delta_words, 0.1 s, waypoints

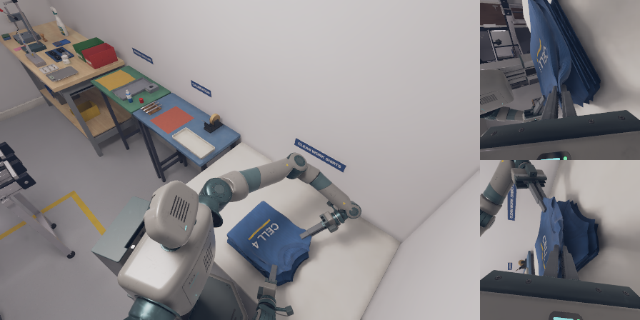R 152 1173 415, 26 43 87, -5 90 -43, 8. L 306 1172 568, -83 48 -29, 47 88 11, 9. Base. Camera 1276, 0 74 67, 100 0 0

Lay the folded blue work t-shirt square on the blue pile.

R right 7 down 18 near 8 tipaway 3 tipleft 3 close 2 L right 6 down 19 near 8 tipaway 2 tipleft 4 close 3 B499500500
